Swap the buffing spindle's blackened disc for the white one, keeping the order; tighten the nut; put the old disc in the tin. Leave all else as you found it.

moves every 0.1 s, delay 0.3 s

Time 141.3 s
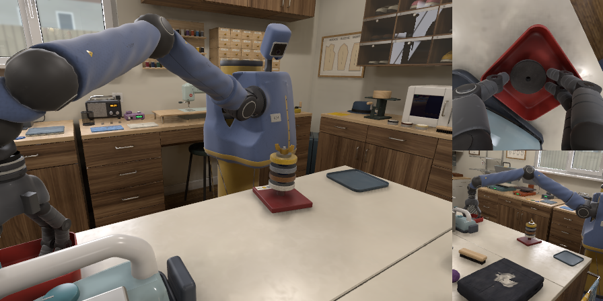C517 R413582341499600500522500598073t500452677i515547678m485547678e447473453

R501453502
R501446502
R501446502
R501449501
R501455501
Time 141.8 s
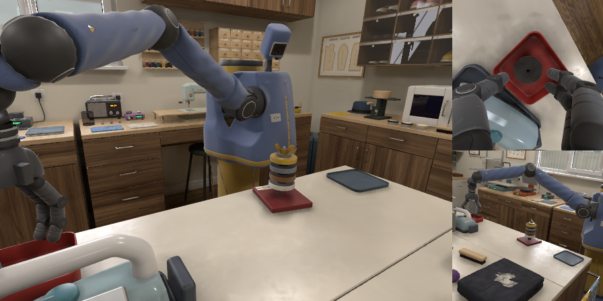C517 R414562342499600500522500598073t500451677i515547678m485548678e453465454

R501467502
R500479502
R500490502
hold
hold
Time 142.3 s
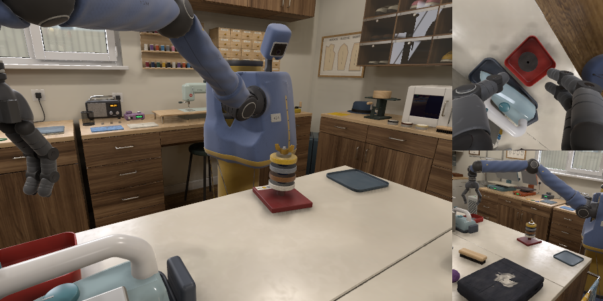C517 R414545341499600500522500598073t500451677i515547678m485548678e462458453

hold
hold
hold
R500498503
hold
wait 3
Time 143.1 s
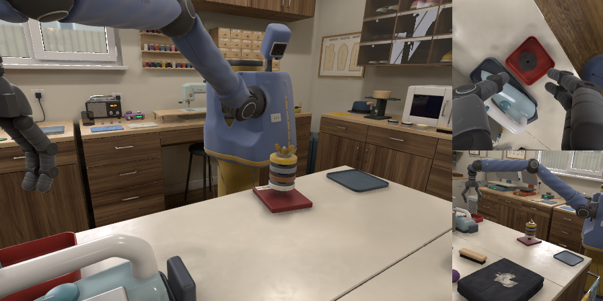C517 R414544341499600500522500598073t500451677i515547678m485548678e462458453

hold
hold
hold
hold
hold
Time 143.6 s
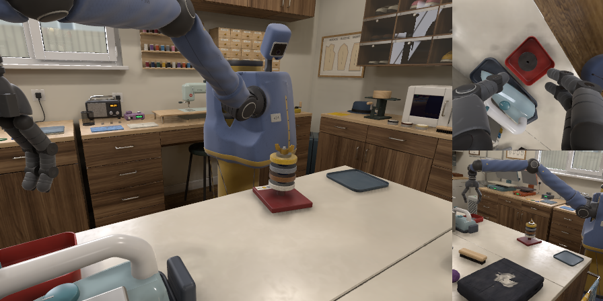C517 R414544341499600500522500598073t500451677i515547678m485548678e462458453

hold
hold
hold
hold
hold
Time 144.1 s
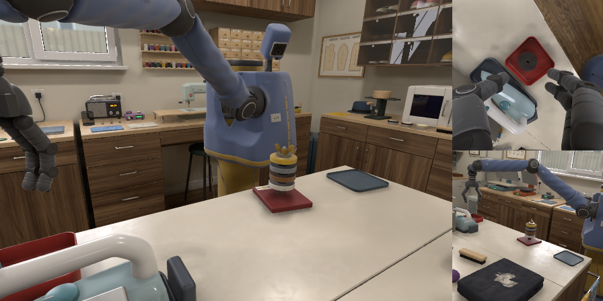C517 R414544342499600500522500598073t500451677i515547678m485548678e462458453

done
